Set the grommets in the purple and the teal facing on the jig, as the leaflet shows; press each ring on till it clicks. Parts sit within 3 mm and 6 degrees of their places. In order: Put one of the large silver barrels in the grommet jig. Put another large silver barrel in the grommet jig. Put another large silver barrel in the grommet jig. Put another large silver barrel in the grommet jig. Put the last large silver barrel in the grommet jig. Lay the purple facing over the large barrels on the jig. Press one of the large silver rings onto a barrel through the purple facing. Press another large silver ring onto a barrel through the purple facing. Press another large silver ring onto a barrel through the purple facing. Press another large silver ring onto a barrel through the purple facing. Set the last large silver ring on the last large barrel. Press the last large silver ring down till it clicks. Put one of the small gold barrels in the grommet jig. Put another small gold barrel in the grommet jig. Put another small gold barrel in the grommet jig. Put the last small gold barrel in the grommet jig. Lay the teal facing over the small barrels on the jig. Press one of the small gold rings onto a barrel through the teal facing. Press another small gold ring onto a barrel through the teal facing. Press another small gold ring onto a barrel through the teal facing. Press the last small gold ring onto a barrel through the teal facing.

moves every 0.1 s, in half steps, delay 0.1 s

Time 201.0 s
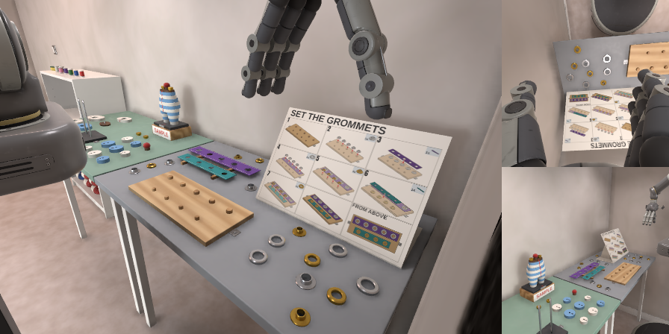C524 R519512342500600500436500577152t500408676i530590678m500590678r470590678e427408336

hold
Ri500503499r500503499
Ri500513494r500513494
Ri500520490r500520490
Ri500528483r500528483
Ri500522485r500522485
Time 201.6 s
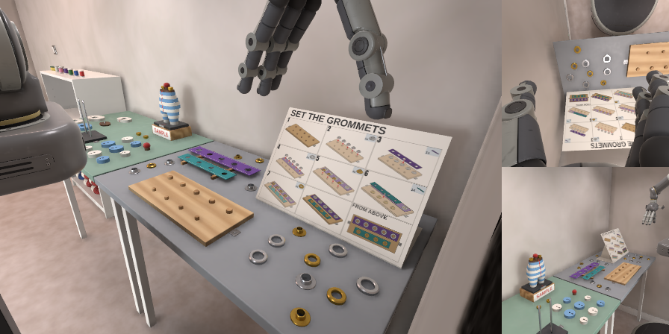C524 R519512342500600500436500577152t500408676i530605671m500590678r470605671e427408336

Ri500512490r500512490
Ri500506494r500506494
Ri500504496r500504496
Rt500501500i500505495m500499500r500505495
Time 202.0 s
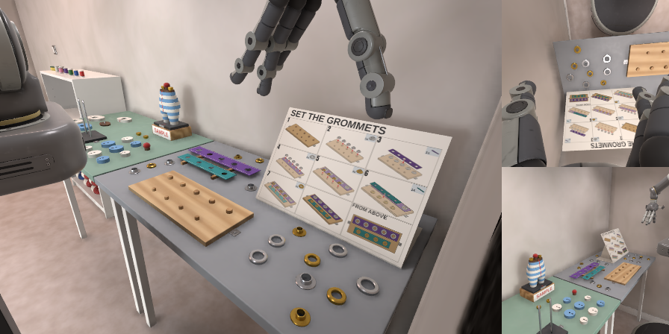C524 R519512342500600500436500577152t500407676i530620661m500590678r470620661e427408336

R496502502t500509500m500491500
R491506508500502500500t500512500m500488500
R482510519500504500500t500511500m500489500
R472518532500506500500t500509499m500490499
R460526546500510500500t500508499m500489499
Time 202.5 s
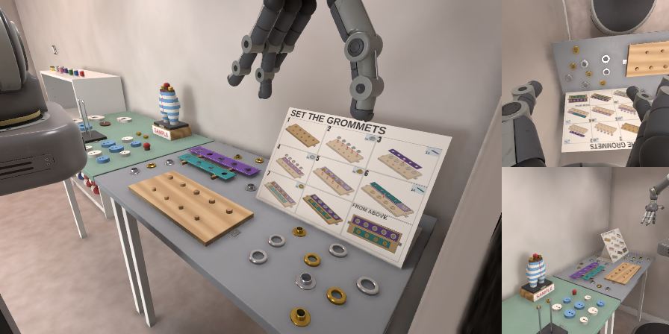C524 R517513344500600500437500578137t500418676i530619662m500578679r470619662e426408337

R449530556500512500500t500507500m500489500
R443532559500512500500t500506500m500488500
R443534559500512500500t500507500m500488500
R444536560500512500500t500508500m500488500
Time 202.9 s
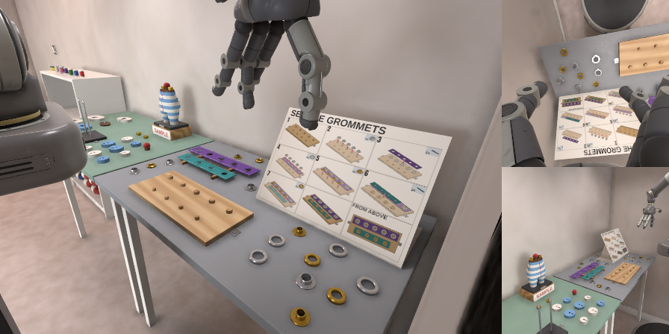C524 R505521357500600500445500584113t500427676i530619662m500563678r470619662e418405346

R444536560502512501500t500508500m500488500
R442536561502512501500t500509499m500488498
R442536561502514501500t500509500m500488494
R443534562500514500500t500510500m500488488
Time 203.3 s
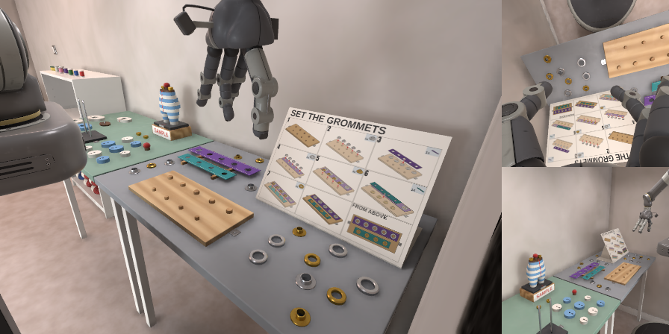C524 R492529370500600500454500589089t500436676i530619662m500548677r470619662e413404352

R443534562500512500500t500510500m500487484
R442536561503512499500t500510500m500489488
R443536559503512499500t500509499m500497494
R444534560502512501500t500511491m500498498
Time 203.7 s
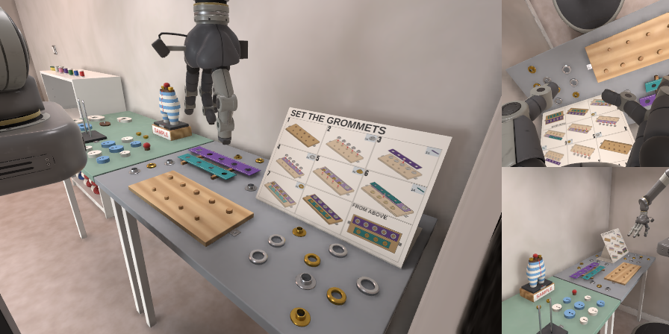C524 R481536382500600499462501593065t500445676i530619662m500533662r470619662e410404355

R443534562502512501500t500512487
R443536562502512501500t500512484
R443536562502512501500t500510491e541504489
R446536561502512501500t500506501i500503497m500491497r500503497e553508489
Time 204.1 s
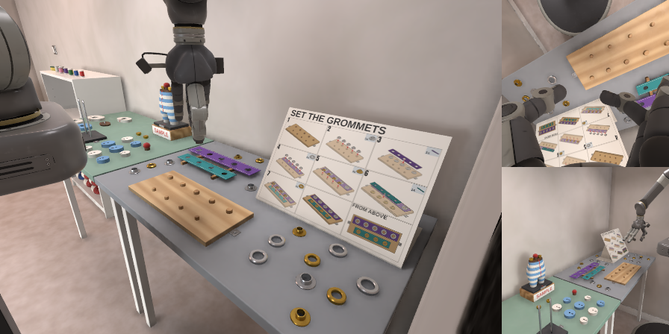C524 R467545398500600499473501596047t500462662i530619662m500532660r470619662e415405354

R444536560502514501500t500496504i500505495m500499500r500505495e557510498
R444536560502514501500t500499498i500506495r500506495e559512509
R445534558503512499500t500501495e559516518
R448532558503512499500t500503495
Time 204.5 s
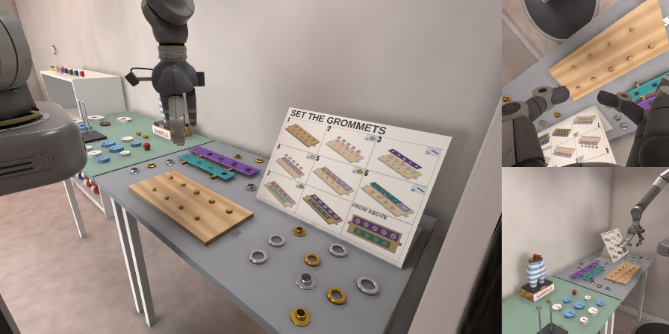C524 R456552409500600499482501598043t500463663i530619662m500529659r470619662e425407355

R449532556502512501500t500503499i500501499m500493498r500501499
R448532558502512501500t500502499i500501499m500501500r500501499
R446532557502512501500
R445534556502512501500
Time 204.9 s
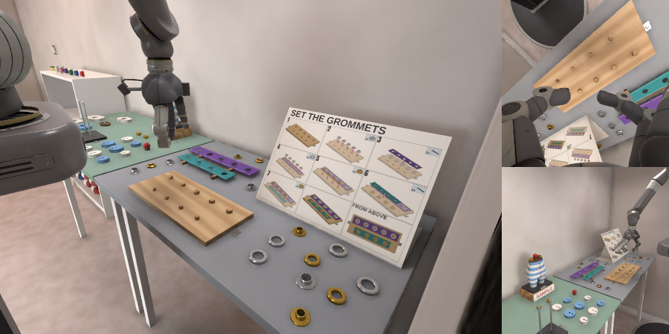C524 R444559422500600499491501600037t500466658i530623658m500527659r470623658e436411364

R444534560503512499500
R442534561501512498500
R442534561500512500500
R442534561502514501500
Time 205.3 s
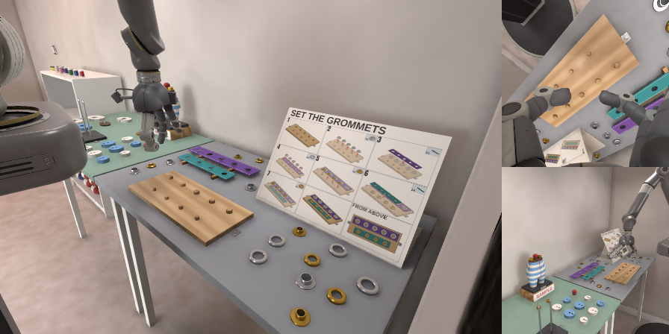C524 R432567435500600499500501600041t500467658i530625657m500531660r470625657e439416380

R444534560502514501500
R443534559503512499500e491534571
R442534561503512499500e486536568
R443534562502512501500
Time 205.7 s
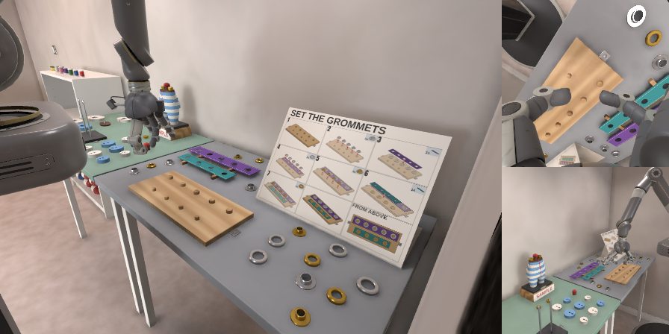C524 R417576450500600499512501599041t500467658i530625657m500531660r470625657e437426401

R443534562502512501500
R443536559503512499500
R443536559503512499500
R444536557502512501500
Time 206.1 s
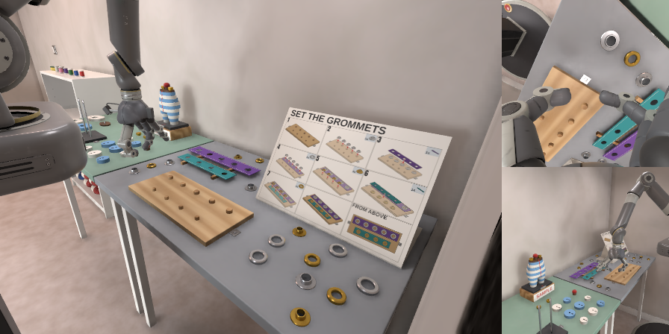C524 R406583463500600499521501598041t500467658i530625657m500531660r470625657e433433413

R451540553502512501500
R458544545503512499500
R470546531503510499500
R481546521502508501500
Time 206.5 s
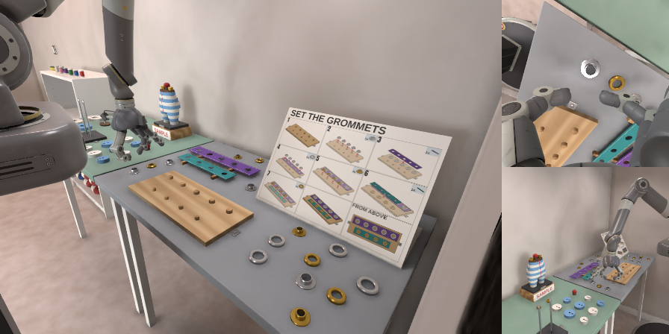C524 R395592474500600499530500595041t500467658i530625657m500531660r470625657e425443425

R492534509
R498520503502502501500
R500508500
hold
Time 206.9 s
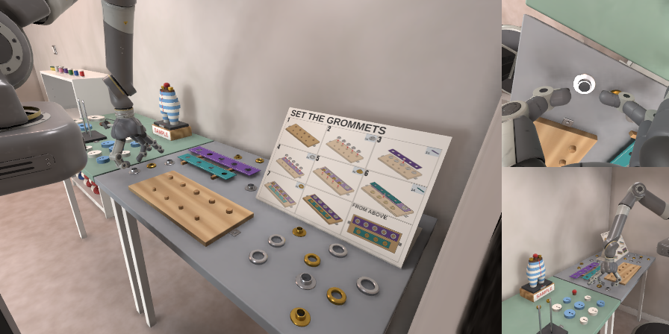C524 R392600477500600500534500594041t500467658i530625657m500531660r470625657e423450430

hold
hold
R500510496
R500522493
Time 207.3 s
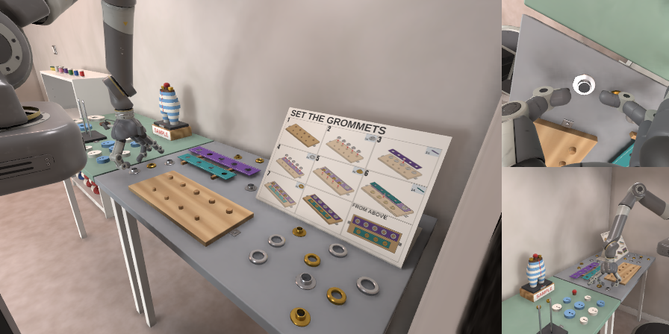C524 R393601477499600500534500594041t500467658i530625657m500531660r470625657e422450430

R500528496
R500528500
R500522500e498518511
R498516499e499514509
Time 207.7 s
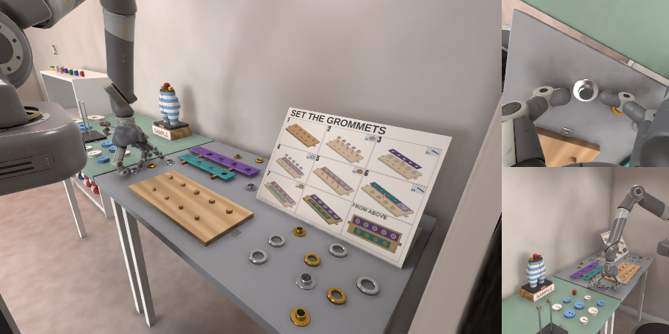C524 R392607476499600500534500594041t500467658i530625657m500531660r470625657e421453432

R500508500e498506503
Re496504502
Rt500500501
Rm500500502
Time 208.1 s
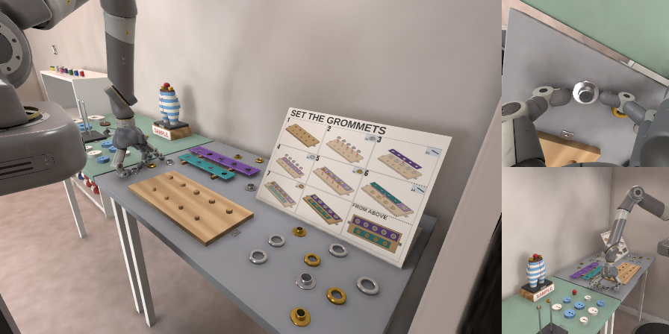C524 R392608476500600500534500594041t500467657i530625657m500531659r470625657e421454433

hold
Rm500501502
R501502498t500500501
hold
Rm500501502
hold
R500502500
Rt500505500m500496501
Rm500495500
Rt500505500m500495500
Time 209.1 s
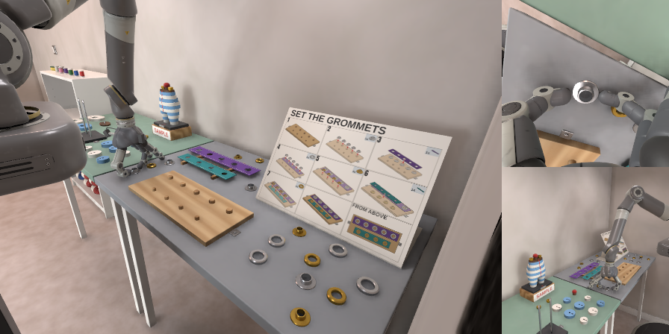C524 R392607477500600500534500594039t500467658i530625657m500530660r470625657e421454433

Rt500504500m500495500
Rt500499499i500499501m500498499r500499500
Rt500500499i500496503m500497499r500496503
Rt500501499i500495505m500496499r500493506
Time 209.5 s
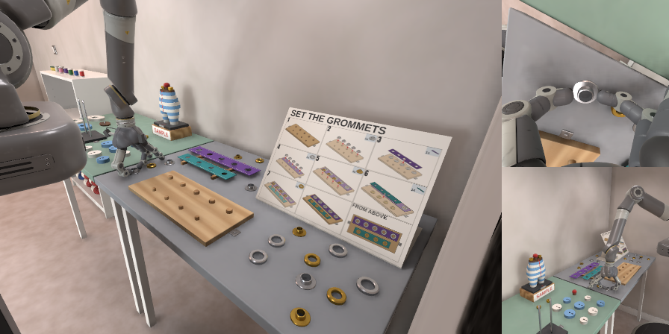C524 R393607477500600500534500594034t500470658i530625657m500527660r470624658e421454433

R499498497i500494505
R499492497i500493506r500493505
R500480500r500493505
R503468499500502500500
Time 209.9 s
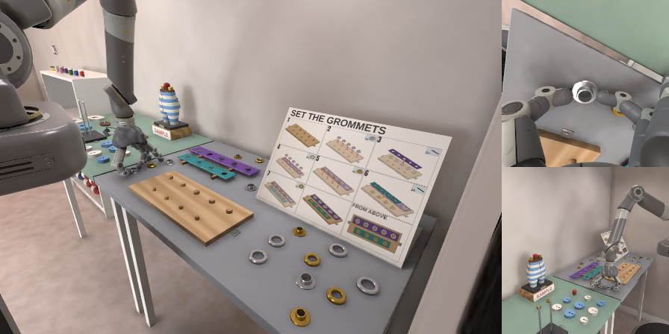C524 R392605477500600500534500594033t500470658i530616664m500526660r470615665e422453432

R512454491500506500500i500500499r500496503
R530446480498510499500
R557462466498514499500e536460461
R578484453500516500500i500496503e547470463
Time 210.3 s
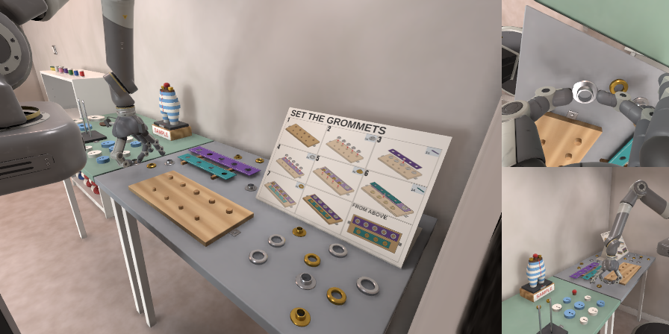C524 R397596474500600500539500592033t500470658i530615664m500526660r470611667e423446427

R591496446499518502500e547476463
R594498446499520502500e544478463
R593500443500520500500e544482463
R593500443498520499500e545484462
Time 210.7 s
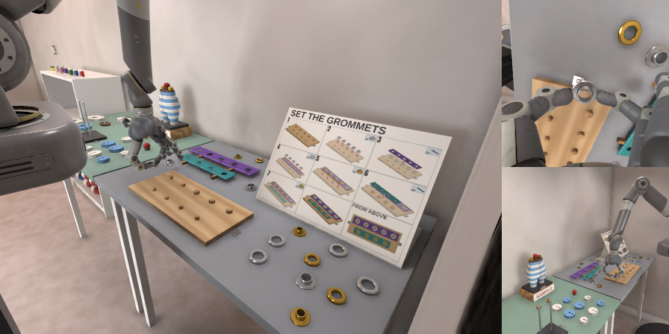C524 R419595460500600501554500584033t500470658i530611668m500526660r470611668e436438417

R592500445498520499500e545488462
R591502446498520499500
R582506450498518499500
R570512459500514500500
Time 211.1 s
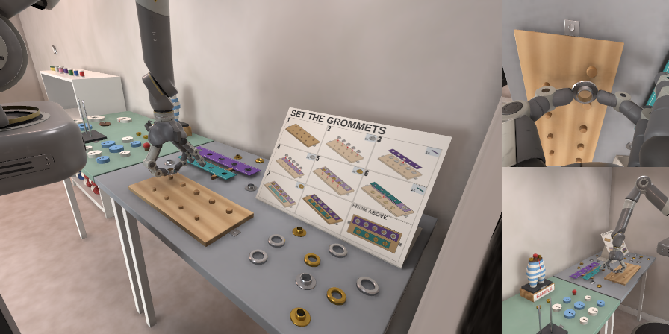C524 R437595450500600500565500576033t500470658i530611668m500526660r470611668e443437410

R544516472500510500500
R521516487500506500500
R507510495
hold
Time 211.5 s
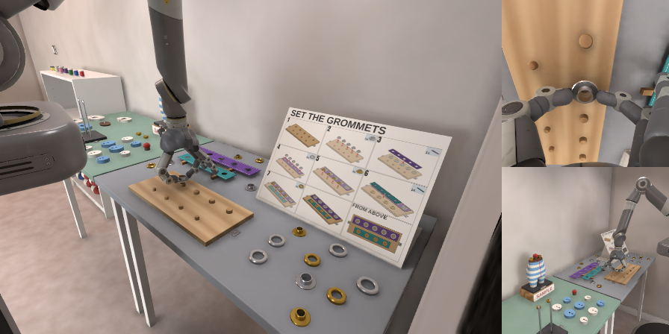C524 R446599445500600500569500572033t500470658i530611668m500526660r470611668e449438407

hold
hold
R500506500
R500514500i500501499r500501500
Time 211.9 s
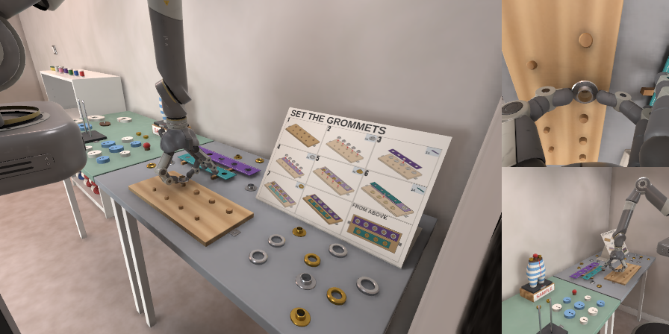C524 R446599444500600500569500572033t500470658i530611668m500526660r470611668e449438408

R498516499r500501499
R498516499t500501500i500502498r500501499
R500514500i500502498r500501499
R500512500i500502498r500502498
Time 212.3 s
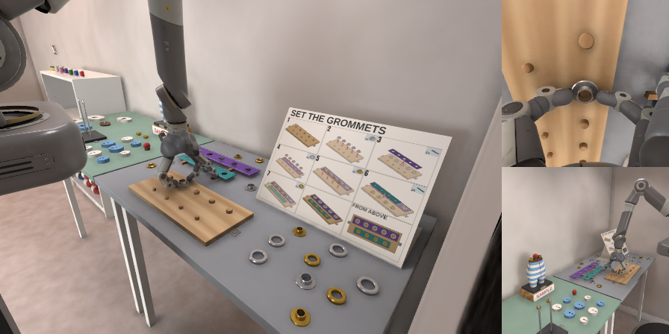C524 R445603444500600500569500572033t500470658i530612667m500526660r470612667e449440410

Ri500502499m500498499r500502498
Ri500502499r500502499
Rr500502499
hold
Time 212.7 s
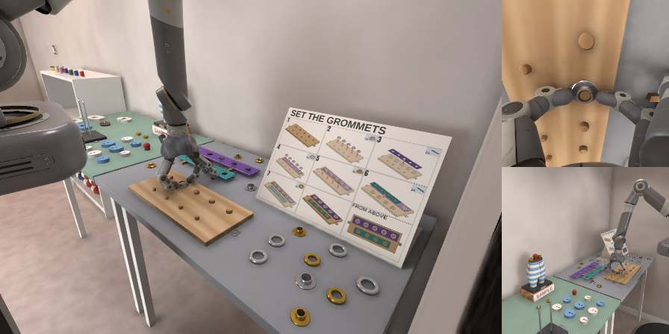C524 R445604444500600500569500572033t500469658i530614665m500526660r470615665e448441411

hold
Rt500501500m500499500
R500498500t500499500m500501500
Rt500497500m500502500
R501496498t500496500m500504500
R501488498t500497500i500504497m500504500r500504497
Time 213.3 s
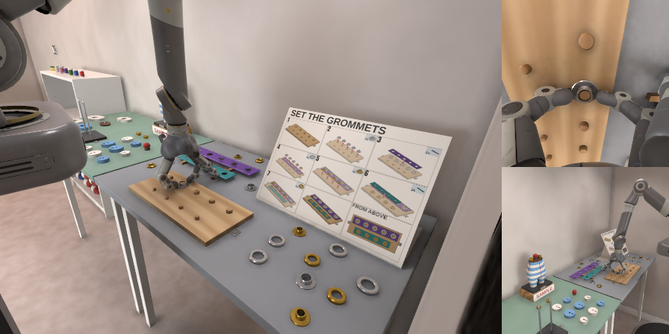C524 R445603444500600500569500572035t500469658i530614665m500527660r470615665e448441411

R499478502t500499500i500507495r500507495
R492468518500492500500i500508494r500508494
R481464537500484500500i500506495r500506495
R469474561500476500500
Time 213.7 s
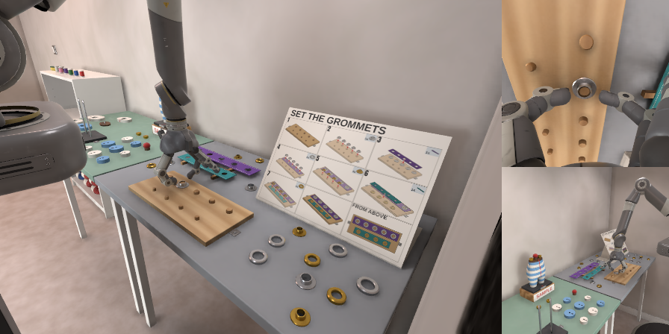C524 R444598447500600500566500575041t500466658i530622660m500530660r470622659e448437408

R459490583500468500500i500502498
R454498591498466499500r500502498e498534536
R455500594500466500500e497538537
R453500593502466501500e490540541
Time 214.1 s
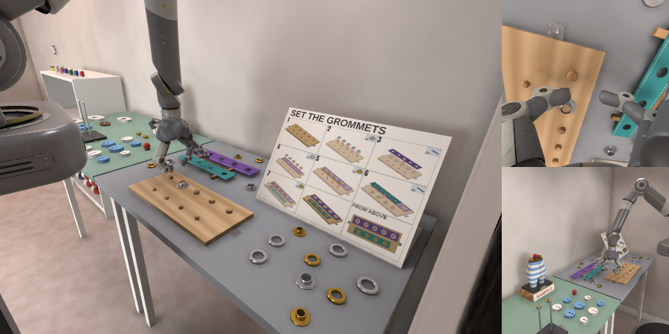C524 R436595462500600500549500587041t500466658i530624657m500531660r470623659e447442412

R453500593500466500500e488542541
R453500593500466500500r500503497
R455502590502468501500
R461510579503470499500
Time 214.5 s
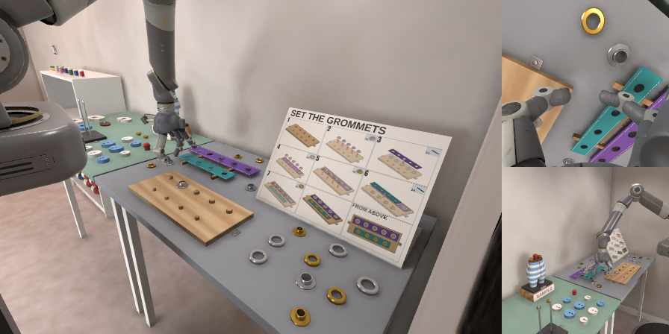C524 R425595486500600499522501598041t500466658i530624657m500531660r470623659e444454424

R467516564503474499500
R480520539501482498500
R493520517501490498500
R500512504502496501500
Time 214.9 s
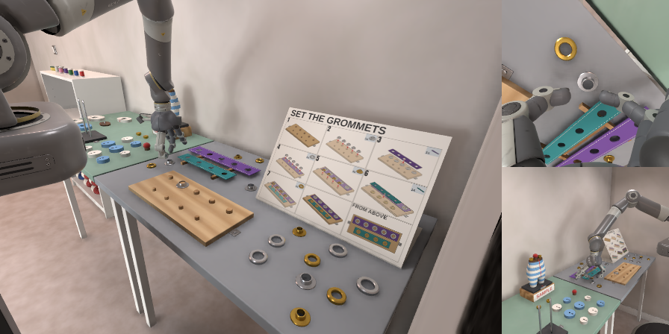C524 R419599497500600499506501600041t500466658i530624657m500531660r470622659e441461430

hold
hold
R500500500
R500502500
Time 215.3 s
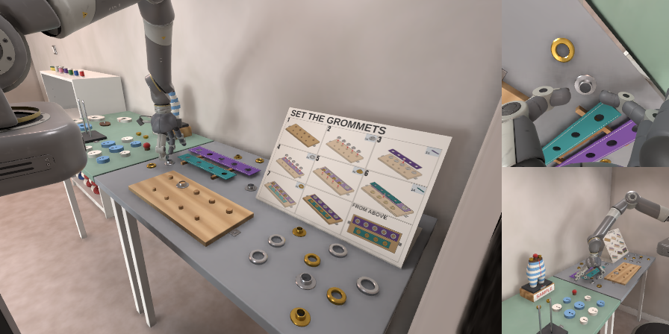C524 R419600498500600500504500600041t500466658i530624657m500531660r470622659e441462430

R500510500
R501518498
R501526498
R502528501
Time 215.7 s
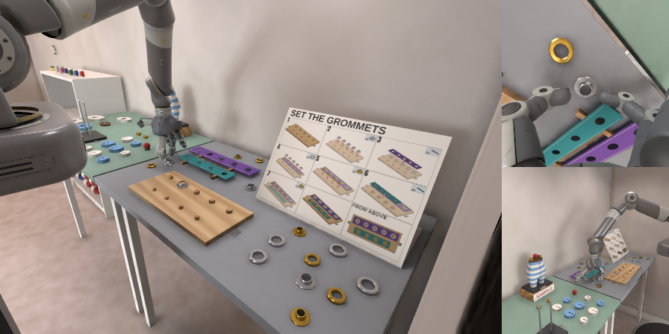C524 R419603498500600500504500600041t500466658i530624657m500531660r470622659e441464431

R499524502
R500516500
R501508498
Rm500501500
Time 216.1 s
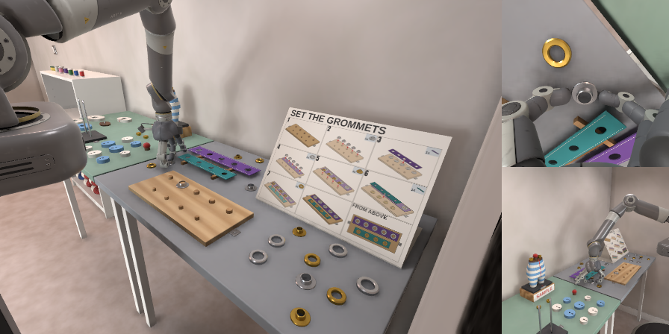C524 R419607498500600500504500600041t500466658i530624657m500530660r470622659e440467433

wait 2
Rt500506500m500496501r500502498
hold
Rm500495500
Rt500504500m500495500
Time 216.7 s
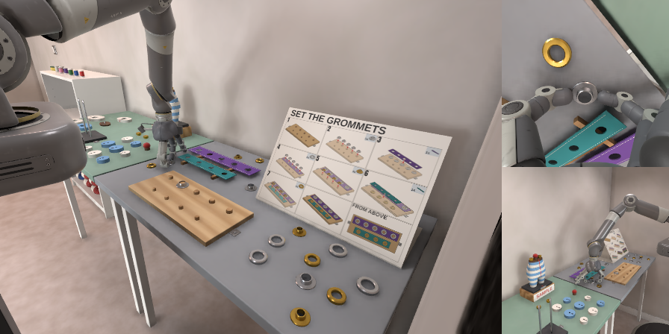C524 R419608498500600500504500600034t500471658i530624657m500528660r470622660e440467433

Rm500495500
Rt500499499i500499501m500498499
Ri500494505m500497499r500500499
Rt500501499i500493506m500496499r500498502
R501500498i500492506r500497502
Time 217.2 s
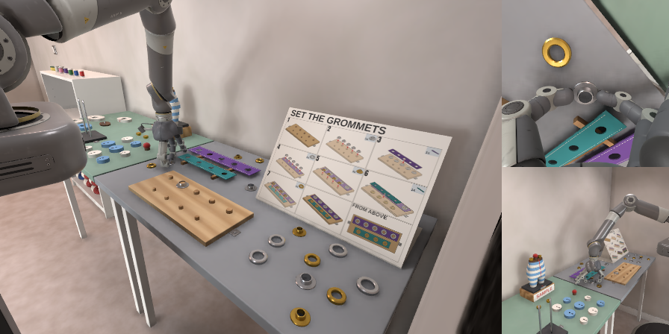C524 R419608498500600500504500600032t500471657i530621660m500526660r470620661e440467433

R499496497i500493505r500498502
R501488498i500494505
R501480498i500494504
R501466494500504500500
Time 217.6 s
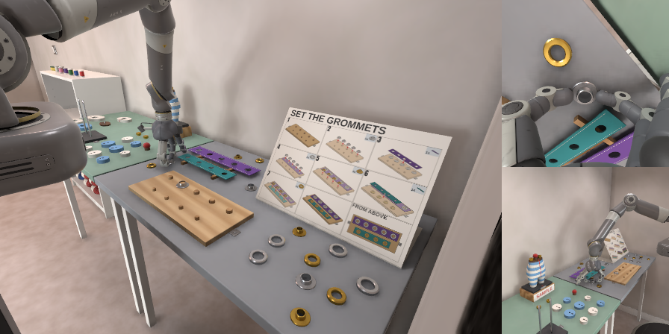C524 R419606498500600500504500600032t500471658i530614665m500526660r470616664e440465432

R505448484500512500500e509458477
R511448465500520500500
R521468436500528500500
R525488417497534501500
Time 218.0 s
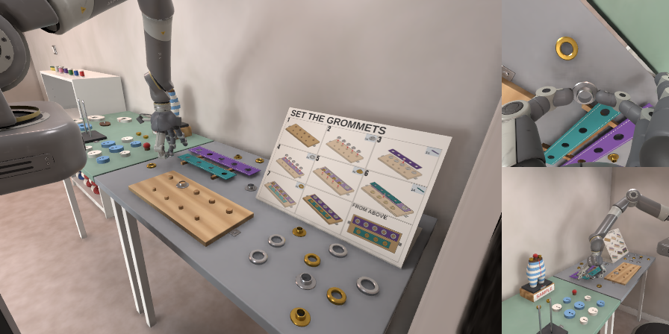C524 R421596492500600501515499599032t500471658i530610667m500526660r470617664e442454425

R526496411497536501500
R529500410500536500500
R529500410500536500500
R526502416497534501500
